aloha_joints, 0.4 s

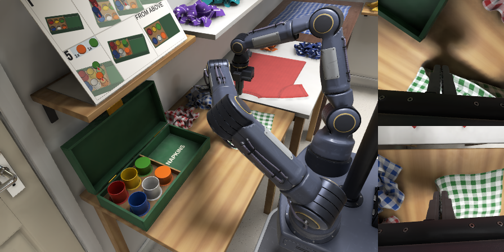R joints -15 23 -21 90 -13 68 -92, 476 -273 97, 0 0 -100, -100 -5 0, 2. L joints -13 50 41 75 -44 84 -92, 469 -46 102, -1 0 -100, 48 -88 -1, 3. Torso joints 331. Base. Camera 93 744 802, 42 -65 -64, -87 -49 -8
[-0.231, 0.865, 0.714, 1.314, -0.761, 1.471, -1.604, 0.03, -0.266, 0.393, -0.363, 1.565, -0.228, 1.193, -1.602, 0.02, 0.331, 0.000, 0.000, 0.000]

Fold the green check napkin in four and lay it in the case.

[-0.210, 0.986, 0.691, 1.178, -0.832, 1.462, -1.834, 0.05, -0.219, 0.541, -0.349, 1.440, -0.193, 1.167, -1.594, 0.04, 0.331, 0.000, 0.000, 0.000]
